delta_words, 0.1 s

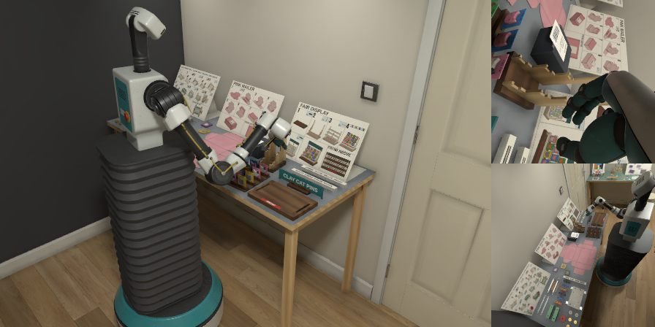R 168 812 1710, 46 79 41, -55 -12 83, 22, tips 15 28 125, 24 65 125, 6 65 126, -10 40 67, -22 39 60. Base. Camera 1798, 0 47 88, 100 0 0

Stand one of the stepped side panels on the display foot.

R left 10 down 32 away 44 tipnear 3 ccw 8 tipright 1 close 1t500500500r500500500l500500500 B500500500
